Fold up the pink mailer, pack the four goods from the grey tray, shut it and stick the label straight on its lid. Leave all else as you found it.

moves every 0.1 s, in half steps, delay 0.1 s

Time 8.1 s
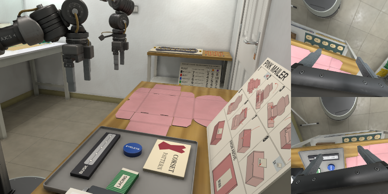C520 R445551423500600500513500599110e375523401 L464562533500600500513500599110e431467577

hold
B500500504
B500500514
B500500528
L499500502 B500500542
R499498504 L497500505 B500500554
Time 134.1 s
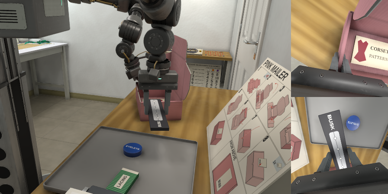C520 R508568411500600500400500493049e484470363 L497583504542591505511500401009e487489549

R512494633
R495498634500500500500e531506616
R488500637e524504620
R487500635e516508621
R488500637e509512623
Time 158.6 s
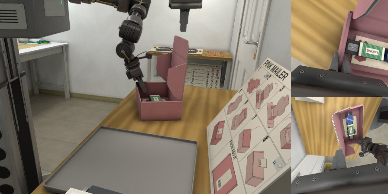C520 R533512477502598518401504489000e487438420 L497584504542591504511500401009e487489549

hold
hold
hold
hold
hold
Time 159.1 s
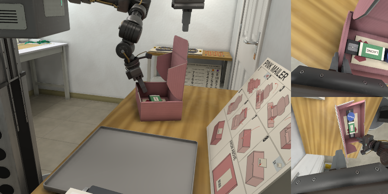C520 R534512480502598518401504489000e486439426 L497583503542591505511500401009e487489550

R501500502
hold
hold
hold
R494516500
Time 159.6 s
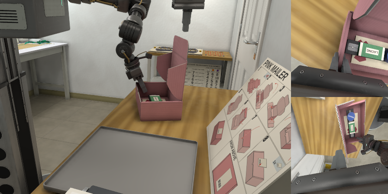C520 R534512480502598517401504489000e486439426 L497584504542591504511500401009e487489550

R487532498
R471536495501498496500
R458526493501498491500
R453518492501500485500
R453520492501500479500
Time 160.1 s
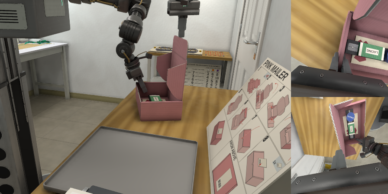C520 R530517480505598518401507489000e489441418 L497584504542591504511500401009e487489550

R456528493502500474500
R454538494504500473500
R456554493502500474500
R462566493503500476500
R475574495501498477500
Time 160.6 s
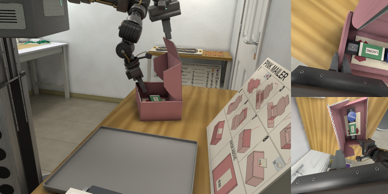C520 R517521478526594521405529490000e490442406 L497584504542591504511500401009e487489550

R484568497503498478500
R492558496501500479500e508530512
R499548498501500483500
R510542499501500483500
R517542501500500481500
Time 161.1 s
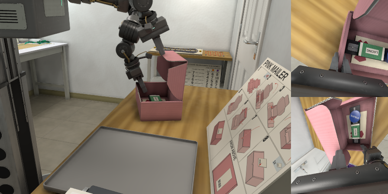C520 R513535478543587523412546490000e492450407 L497583504542591505511500401009e487489549

R523540501501500477500
R528540501501500477500
R532534502502500474500
R534526501503500476500
R525516500501500483500
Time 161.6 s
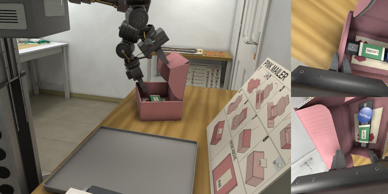C520 R519544479558578524422562491000e494459410 L497584504542591504511500401009e487489550

R512506498499502496500
R491488497498502513500
R473470494497500528500
R467456494495500537500
R471450495494500540500e491442484
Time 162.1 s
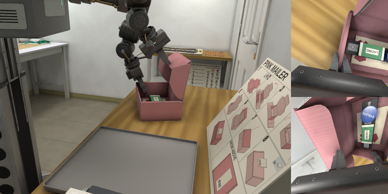C520 R519543479557579524421560491000e494459409 L497584504542591504511500401009e487489549

R489438497494500540500
R504428499494500540540
R512430498492500539540
R515440495489502537540
R516456493484502535540
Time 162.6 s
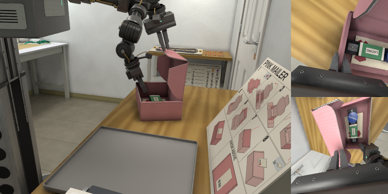C520 R517528478528594519405530489013e491446406 L497584504542591505511500401009e487489549

R521472487480504534534e484462566
R541490472475502533500e479466589
R563496461476502529500e477484604
R551498469e485496576
R523498488496500506500
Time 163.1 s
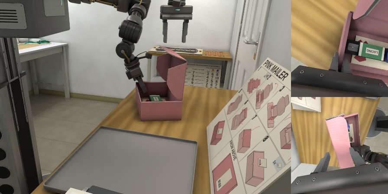C520 R525522472499600502401499488061e487439424 L497583504542591505511500401009e487489549

hold
hold
hold
hold
R498538501 L500500500499500498517
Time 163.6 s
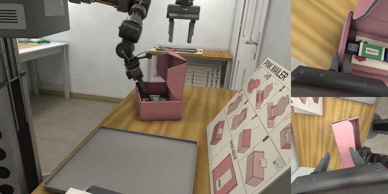C520 R528522470497600500401497488061e486439428 L497583504542591505511500401009e487489549

R497572499
R497582497
R499562498500500500489 L500494500
R489540497498500501500 L496472501496504493500e501474497
R476524497499500503488 L490444501491506484500e508444491
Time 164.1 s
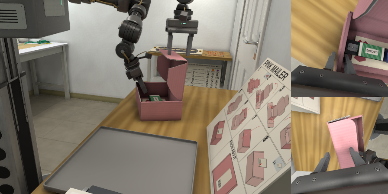C520 R528535470496600500401496489061e489447427 L497583504543590504511500401026e487489549

R465518497500500500500 L487428500489506478500e511428475
R461520496501500497500 L488430502489506478500e511426469
R461520496501500496500 L503456510489508478500e501464504
R467520496500500494500 L515486520487512479500e488506567
R470520499 L518506524487512481500e476538607
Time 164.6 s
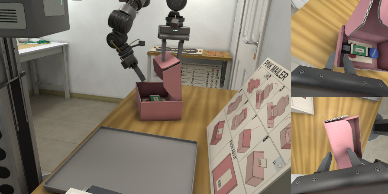C520 R520540469497600500401497489049e490449421 L495569504557582494504490401026e489475547

R477516499501500496497 L516506522489510485500e466538621
R477514499 L511504513491508486500e457542626
R473520496 L512506511494506487500e449546620
R467530494500500500500 L509518508e449558596
R462544493500500500507 L506526504499502496500e458556564
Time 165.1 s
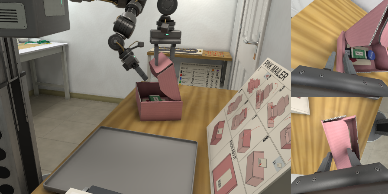C520 R514544469500600500401501489047e491450417 L499570509566573483495481402026e481484574

R465552495 L502518499
R473558494501500502514
R482562495500500500500
R488562495498500494508e504538507
R493560498500500487500e502530508
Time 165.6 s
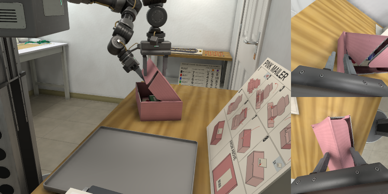C520 R505555468502600501401502489064e493458415 L499572509568571481494480402026e475490582

R495552497501500479500e503526501 L503514501
R495544497503500472500
R497534497504500473500
R499522498501500485500
hold
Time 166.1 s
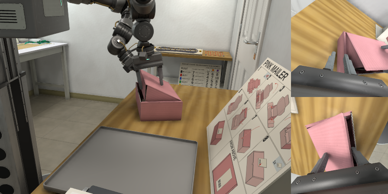C520 R503566468519598502402519489072e494464416 L499572509568571481494480402026e475491582

hold
hold
R475506495499500496500 L503514501503500501500
R449510493500500494500
R450512495499498504500
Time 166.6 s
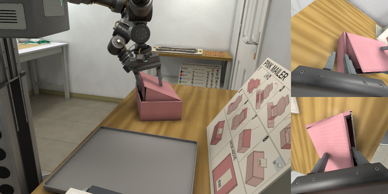C520 R503567468524597503404524489073e494465417 L499572509568571481494480402026e475491583

R472514499498498520500 L503510501
R489516497495500531500 L502490499
R495516497496500533500e501508491 L501468497e512490486
R499512498497500528500 L506470479e540464436
R499510498499500521500 L505492465e547472413
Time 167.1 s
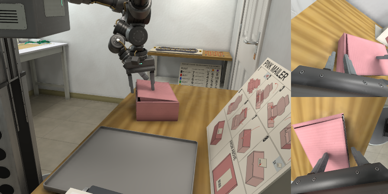C520 R494571467510599501401510489072e494468416 L500569509568571481494480402026e477490581

R497512499498500513500 L507522468e528502443
R499514498 L504540486
L501534502
hold
hold
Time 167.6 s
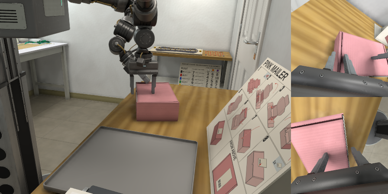C520 R494573466500600500401500488072e494469416 L501572504568571482494481402026e481490572

hold
R503460482502502499460
R508420460503502495500
R518422419505504488500
R519460384506504485500e491456381
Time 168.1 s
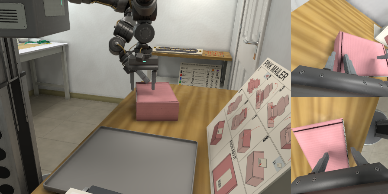C520 R495565463502600501401502489062e494463410 L500572504568571481494480402026e481490572

R522484362505506484500
R524486362506506481500
R525486364506506481500
R522486362506506481500e444494348
R518486362506506481500e428494349
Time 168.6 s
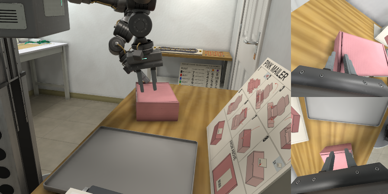C520 R500558431517598506402518494032e488457376 L500572504568571481494480402026e481490573

R514486361506506481500e409506344
R502490363506506481500e390534342
R493490361506508479500e368544345
R476494363506508479500
R465496368508508479500
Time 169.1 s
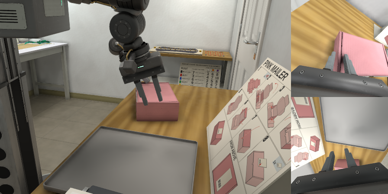C520 R502555400532594510405532500032e464461337 L500572504568571481494480402026e481490573

R450500371507508477500
R440502374507508477500
R427506385507508477500
R418508392508508479500
R410508399508506479500e272542503
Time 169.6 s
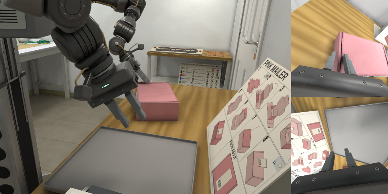C520 R491555368550585513414549509032e414474312 L500572504568571482494480402026e481490573

R407508402506506479500e284540528
R403510403508506479500e297536549
R404510405506506479500e326522561
R411510415506506481500e360518562
R426508429505506484500
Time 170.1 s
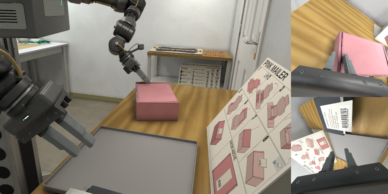C520 R466557340567573515426565518032e362482319 L500572504568571482494480402026e481490573

R449506447505504488500
R465504465502502493500
R484502482
hold
hold
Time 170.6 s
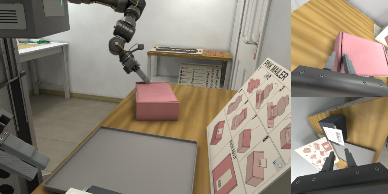C520 R453558328574565515433571522032e347483328 L500572504568571482494480402026e481490573

hold
hold
R522536489
R539568479
R547568476
R539546483500500500500
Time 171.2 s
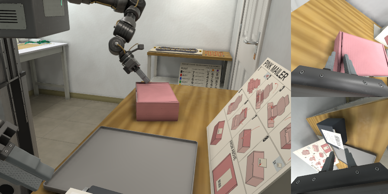C520 R455563327574566515433571522032e352487326 L500572504568570481494480402026e481490572

R529530491e530524490
R523520494e523522494
R518494496
R511474496
R506474498
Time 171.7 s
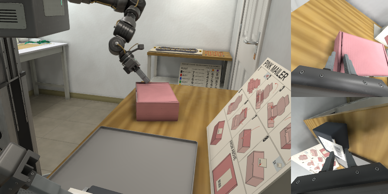C520 R464572323574565515433571522032e360493323 L500572504568571481494480402026e481490573

hold
hold
R502498499500500500468
hold
hold
